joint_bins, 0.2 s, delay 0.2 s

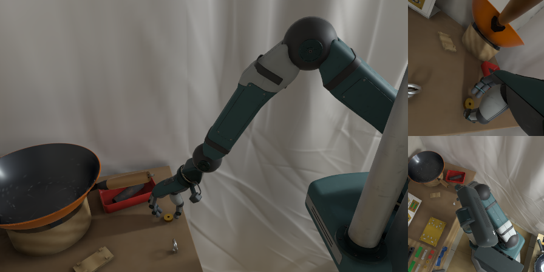R joints -71 45 108 -10 0, 234 548 805, 0 0 -100, 33 94 0, 38, tips 15 21 124, 24 75 125, 6 74 125. Torso joints 611. Base. Camera -425 505 1468, 85 -8 -52, -9 -100 1

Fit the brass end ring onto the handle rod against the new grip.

128 129 128 127 128 92 128 127 128 129 129 128 128 130 128 128 128 128 128
